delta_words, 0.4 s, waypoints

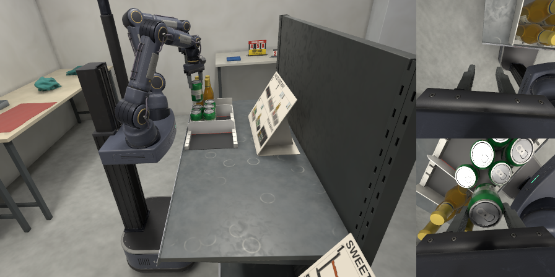R -100 431 1359, 0 100 0, -73 0 -69, 65. L -161 377 1632, 0 100 0, -3 0 -100, 40. Base. Camera 652, -4 50 87, 100 7 0

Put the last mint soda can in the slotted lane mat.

R right 2 down 76 away 1 tipaway 0 close 10 L right 0 B500500500
